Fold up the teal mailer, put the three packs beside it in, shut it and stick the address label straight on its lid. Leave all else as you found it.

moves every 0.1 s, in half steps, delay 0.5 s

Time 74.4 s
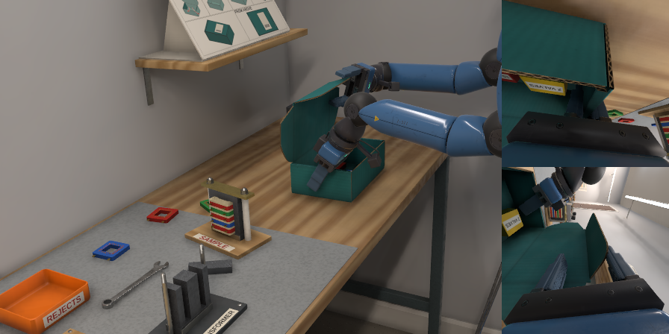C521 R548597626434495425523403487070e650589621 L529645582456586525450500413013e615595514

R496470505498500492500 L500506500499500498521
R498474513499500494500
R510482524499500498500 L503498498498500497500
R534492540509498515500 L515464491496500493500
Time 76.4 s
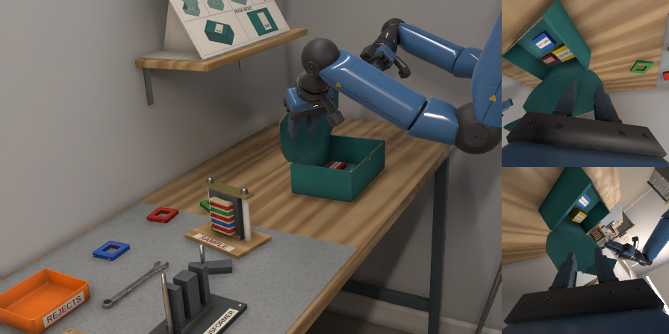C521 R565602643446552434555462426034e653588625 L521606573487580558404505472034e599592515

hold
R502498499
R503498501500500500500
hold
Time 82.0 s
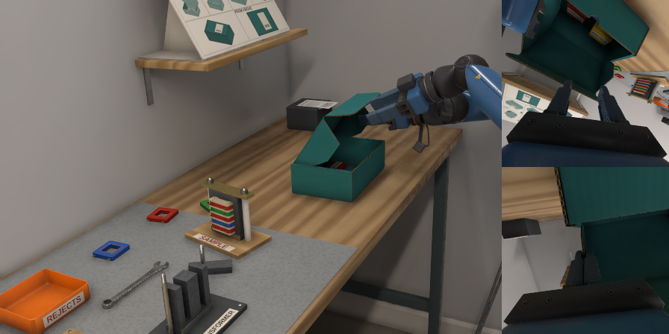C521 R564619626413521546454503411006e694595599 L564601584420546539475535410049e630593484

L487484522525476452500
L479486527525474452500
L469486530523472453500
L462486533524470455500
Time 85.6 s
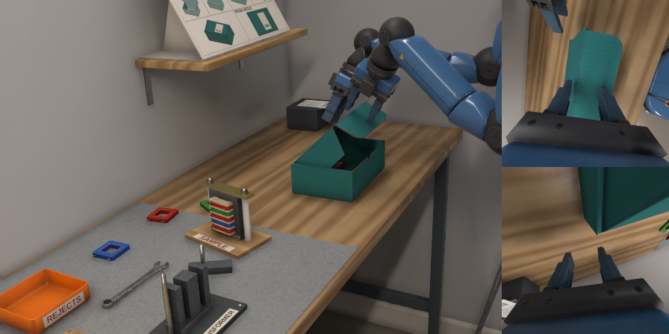C521 R544626648456589491458471414045e644587617 L559607599474585545576547456049e616595517

R493548462491498489500
R501520486
R502504499
hold
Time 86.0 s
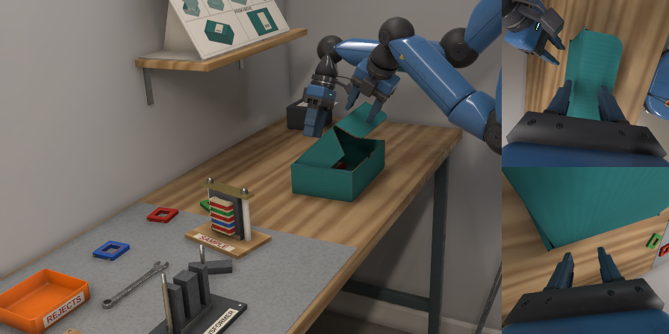C521 R531631629475593474455465418045e623575619 L559607599474585545576547456049e616595517

hold
R507500496 L498516501
R511500491498498501500 L495530503500498500500
R509500492 L495538503
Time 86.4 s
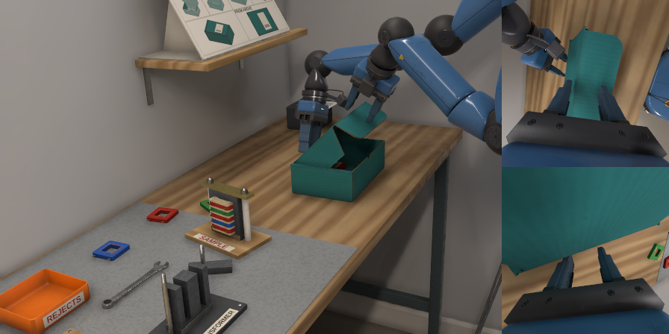C521 R529639623482593468453463420045e614566619 L559607599474585545576547456049e616595517

L495538503
R502500499500500500500 L495538503
L495536503
L497534502
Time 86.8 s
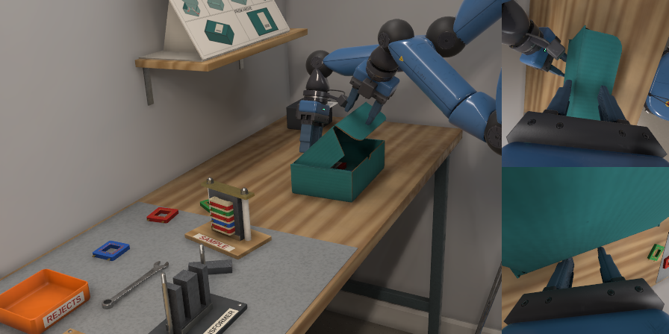C521 R530639622482593468454463420045e615567618 L559609600474585545577547456049e616595516

L497530502
R502502499 L500530500
L503530498500500500510
L510534494498500492500
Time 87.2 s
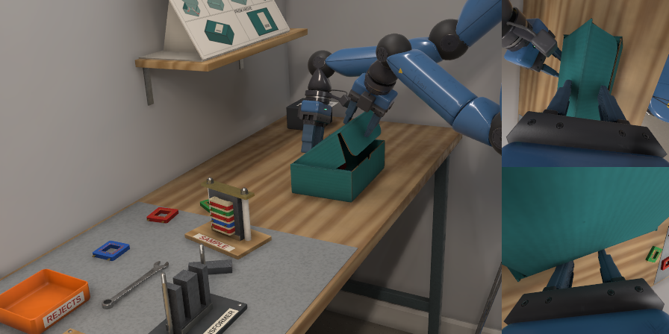C521 R531638621481593467455462419045e617569618 L558617600473586544577547456049e618596515

R501498502 L515538491494500487516
R500482516 L515540491491500485500
R499460533 L515540491490500483500
R497450542 L509536495492500486500
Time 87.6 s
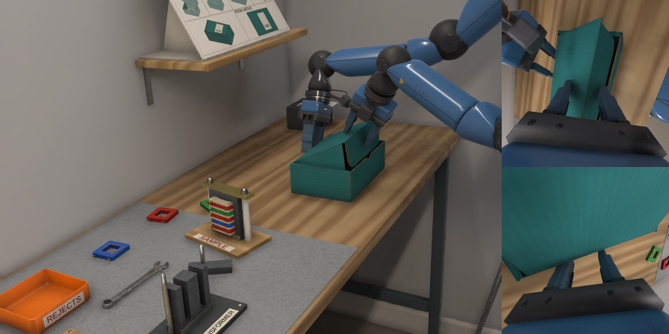C521 R531638621481593467454462419045e617569618 L558623600473585545577547456050e619596513

R495456541501502502495 L504532500494500490500
R479478546506520506500 L502520499
R461504552512540512500 L502504499499504498500
R455516556514550515500 L502482499498522504500
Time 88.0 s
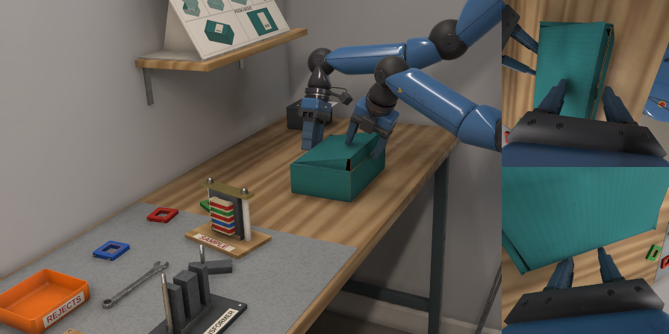C521 R531636624481593467454462419045e617569618 L561630598481589541581538455066e619596512

R456514555511552519500 L501460497497542511500
R462512556511550522500 L489450497498552515500
R468510555510550524500 L478458495499552517460
R475510555508550528500 L464470491499552517460
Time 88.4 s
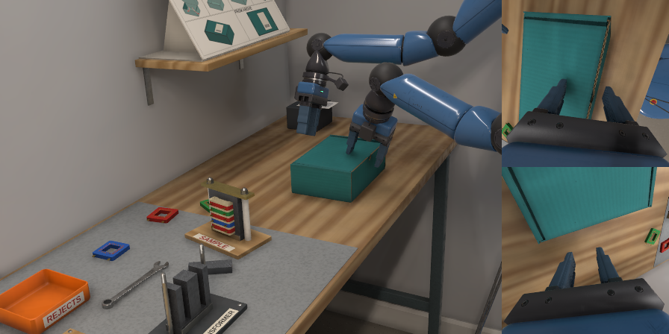C521 R527629634475593472447463423040e616568622 L562635598485591538582532453067e618596514

R480508555504548530500 L454482486498552515460
R488510554503546531500 L447486486496552516460
R496508554502544534500 L444488485497552518460
R507510554500542535500 L445488487499552517468
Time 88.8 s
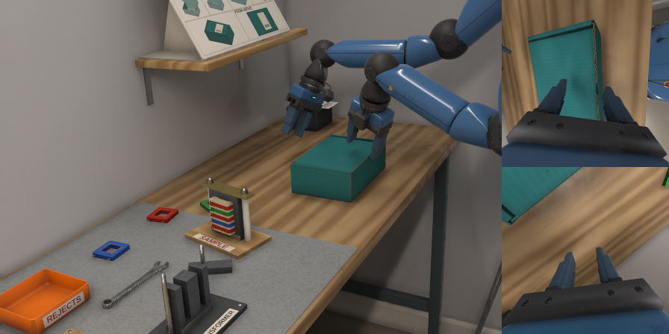C521 R519632646456590494427460444040e618569622 L560627597490591540561538430066e617596515

R519508554500542538500 L445486487499552517500
R533506555499540540500 L444486485497552518500
R546506561500536542500 L446488484497552518500
R558504568500532542500 L445488487497552518500
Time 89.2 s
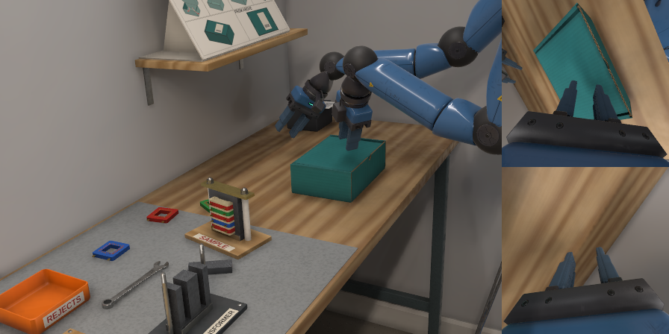C521 R515634658439578515422444471040e623574620 L550623595494591542524542412025e611594518

R567498571500528542500 L448488487498550515500
R565494564500522538500 L469492491499530510500
R558492556500514531500 L491496496500510504500
R558488556502512527500
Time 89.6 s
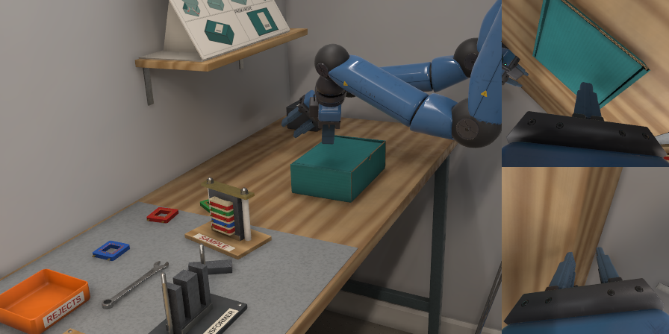C521 R520636670427558536436423493040e633581618 L537621591500591542483542411000e601592522

R571484567503512528500
R584482575503508531500
R586482579502502529500
R585484574501496525500
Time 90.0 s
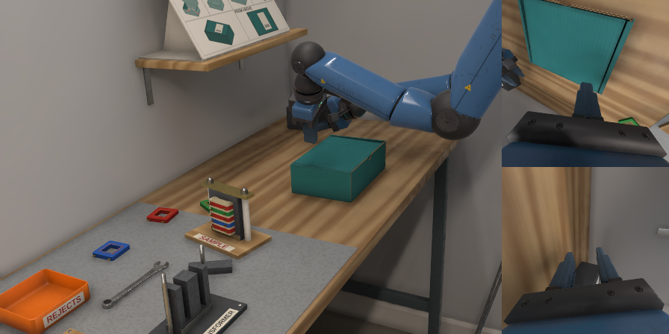C521 R534636684421536550461408503040e645588617 L529619589503591541454538420000e592588525

R574488560500494519500
R560492545498494513500
R535496526497496507500
R510498508
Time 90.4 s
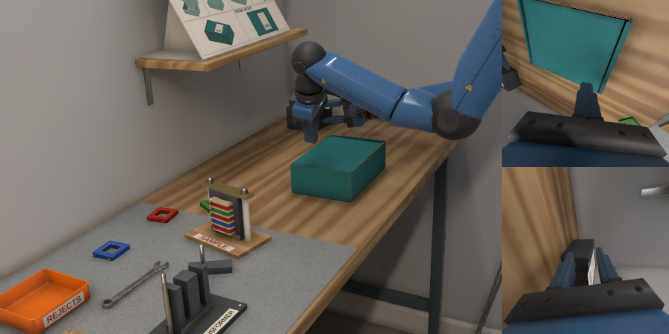C521 R549632698419517556481402503040e653590619 L529619589503591541454538420000e592588525

R500498500500500500500
hold
R500500500
hold
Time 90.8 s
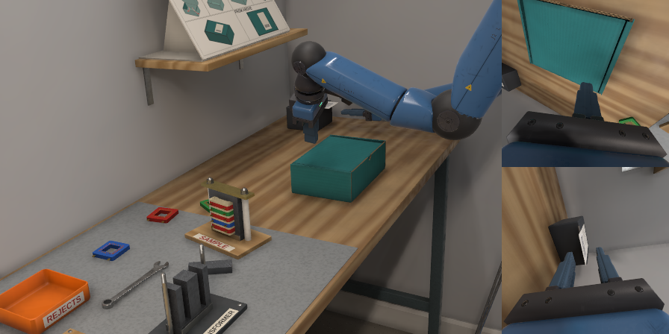C521 R564630711415507552494400504040e658590624 L529619589503591541454538420000e592588525

hold
L503498501
hold
hold
R474508516
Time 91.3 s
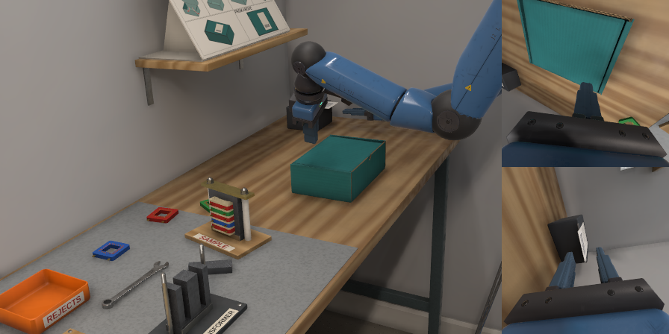C521 R565630711415507552494400504040e659590624 L529619589503591541454538420000e592588525

R452516529500500500482
R452510529 L498500501
R465508519
R482502509
hold
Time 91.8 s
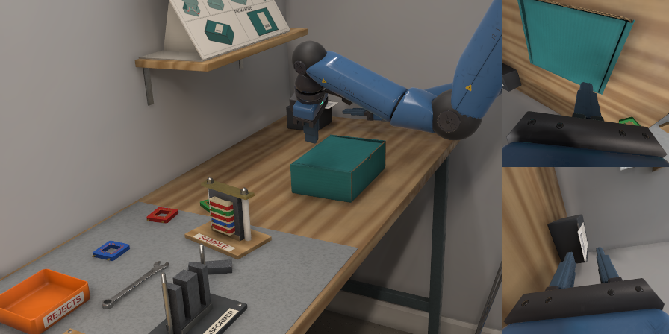C521 R565630711415507552494400504040e659590624 L529618589503591541454538420000e592588525

hold
R502498499500500500478
hold
hold
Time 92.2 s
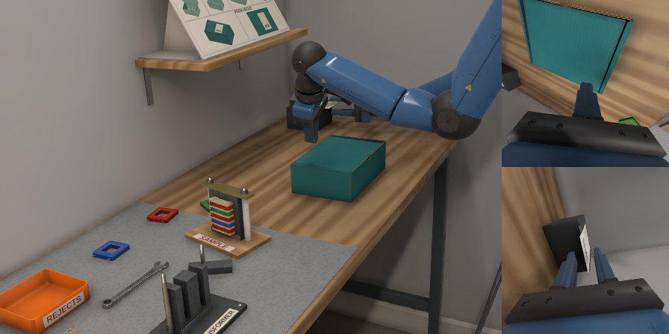C521 R555633717415507552494400504026e647582636 L529619590503591541454538420000e592588525

hold
hold
hold
R500498500500500500500
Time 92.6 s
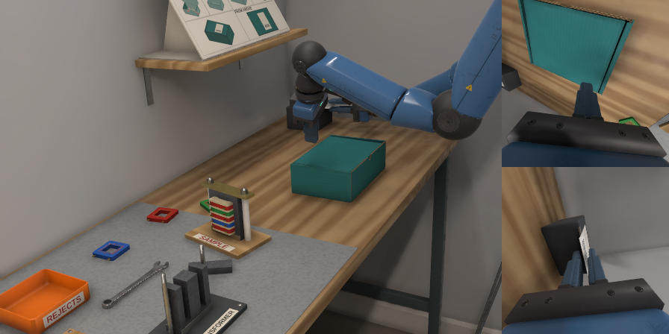C521 R555633717415507552494400504008e647581637 L529618589503591541454538420000e592588525

R509470495504500507500
R516440481509500515500
R518434449510500517500
R512440420509500515500
R506454403508500514500
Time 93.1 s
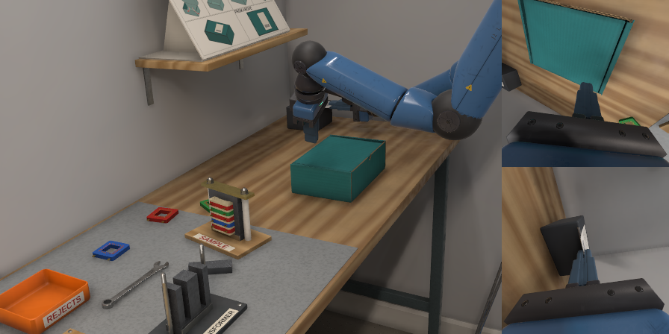C521 R555632717415506552495400503000e647581637 L529618589503591541454538420000e592588525

R502464396507500512500
R499470395506500510500
R500470397506500510500
R500468397507498512500
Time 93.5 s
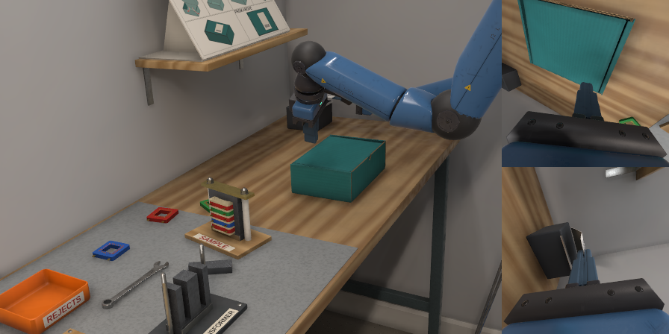C521 R557621710415495552504400497000e654588627 L529618590503591541454538420000e592588525

R500470397507498512500
R499470395506500510500
R499472395506500510500
R499476395506498510500
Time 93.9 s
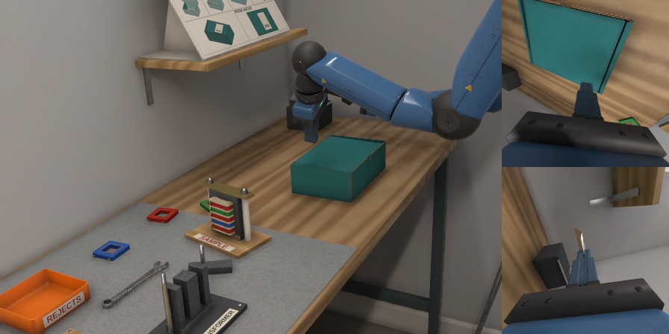C521 R558614687416486552512401493000e665594611 L529618589503591541454538420000e592588525

R500482397506498510500
R500492404500500500500
R500500411494500490500
R498502424489500481500
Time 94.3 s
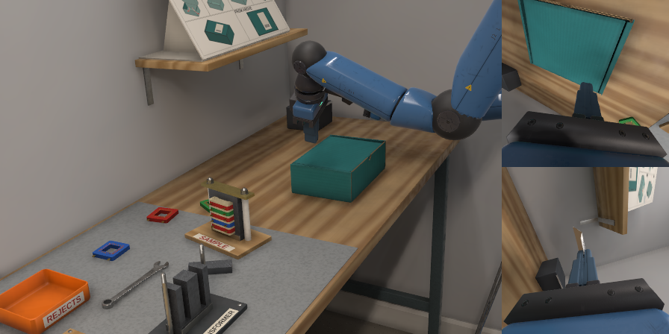C521 R557607664417477551519403488000e674596602 L529618589503591541454538420000e592588525

R500506434487500475500
R500512434485498472500
R498518431481498469500
R498522428481500469500
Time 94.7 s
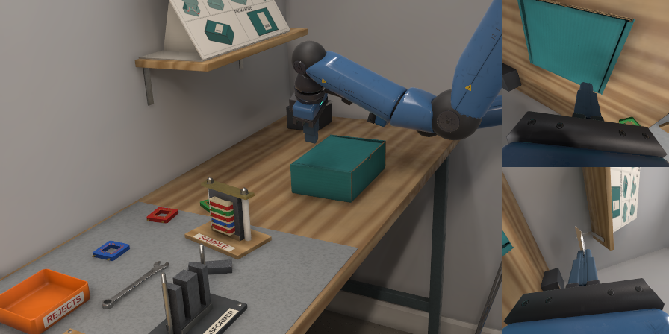C521 R557605642417475550522403487000e680596598 L529618589503591541454538420000e592588525

R499524426482500467500
R499526426482500467500
R498526424480498468500
R499520442484498474500
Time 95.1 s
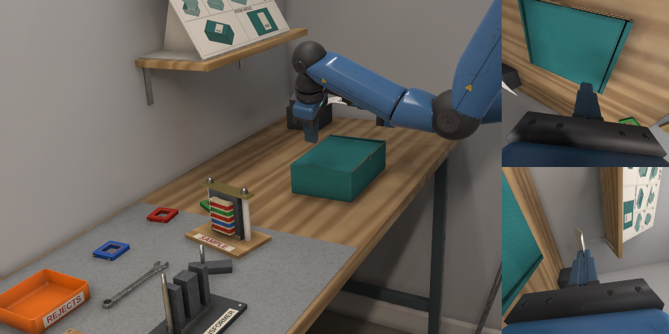C521 R557606627414496552503400498000e686596599 L529618589503591541454538420000e592588525

R499508472492500486500
hold
hold
hold
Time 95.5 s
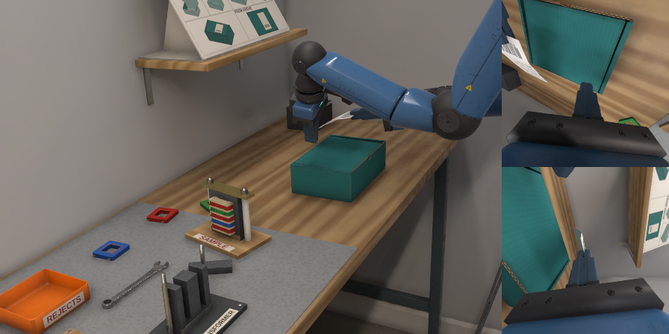C521 R557612611417524550479403512000e684596600 L529618589503591541454538420000e592588525

hold
R502520499 L512506523
R503538498 L525512548498502501500
R508542498501500502500 L529516559
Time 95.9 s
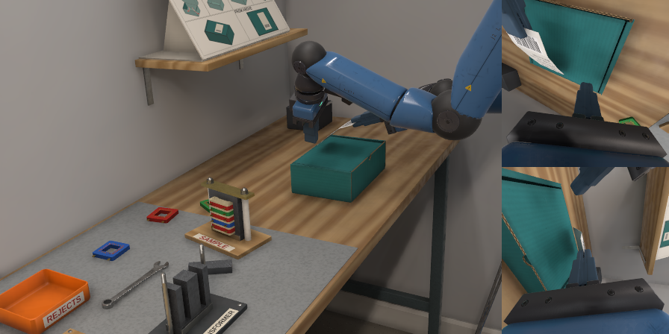C521 R556613605419534548471406518000e680596599 L529618589503591541454538420000e592588525

R511540495502500503500 L528516558500502500500
R512538493504500507500 L527518556
R511536491506500510500 L527520552500502500500
R509530495506500510500 L525532545
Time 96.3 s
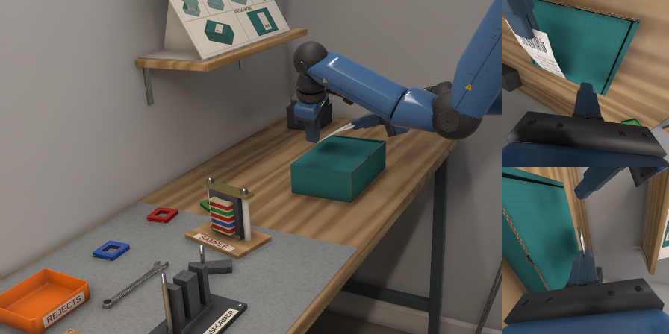C521 R557616605419534548471406518000e680596599 L531619593503591541454538420000e593588526

R505522497505500509510 L520542537
R503510498503500505509 L513536520
R502500499 L504522507
L502510499
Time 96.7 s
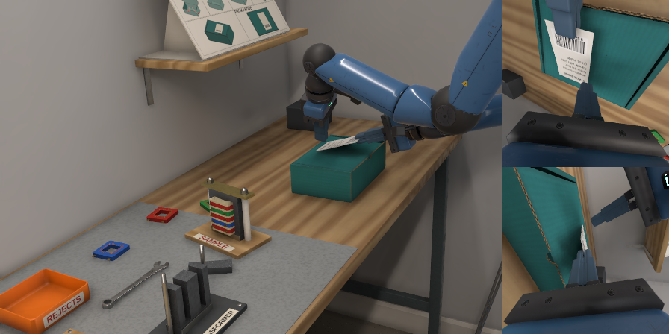C521 R559625604418530549474405515000e682596600 L537623606504591540453537420000e594587531

R503498498499500498500
R523498491496498493500
R543500486493498488500
R552506489495500491500
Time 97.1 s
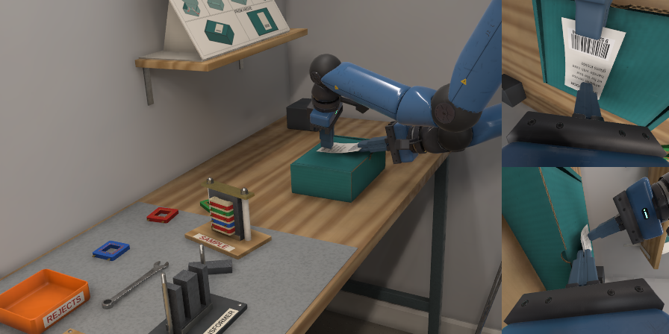C521 R560629603417524550480403512001e682596600 L541631612504592540452537420000e595587533

R548514494
R529532501
R508544505
R494530506
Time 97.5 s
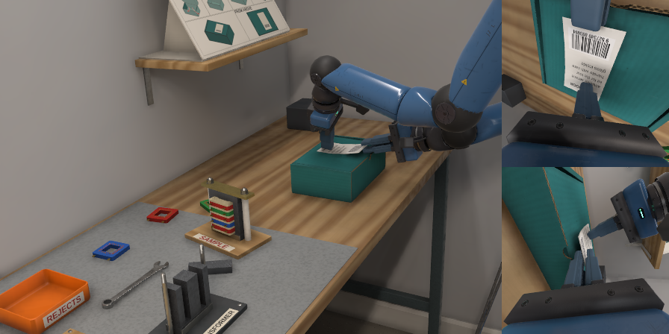C521 R563629601417528549476404514009e684596601 L541631612504591540452537420000e596587533

R489510505 L503504498
L519506489
L536506478
L548508471
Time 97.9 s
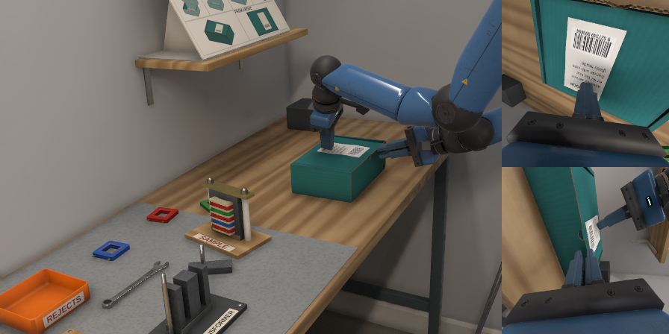C521 R572634601418530549474405515009e690595604 L541631612504591540452537420000e596587533

L552510470
L552510470
R497500502 L549510470
L548510471
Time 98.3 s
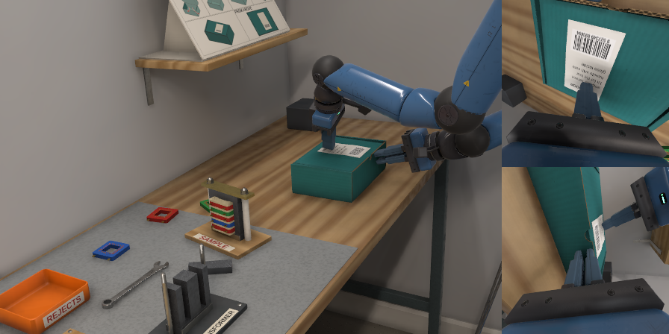C521 R570636601418530549474405515009e689596603 L542631611503591541452537420000e597588532

L547510474
L533510482
hold
hold
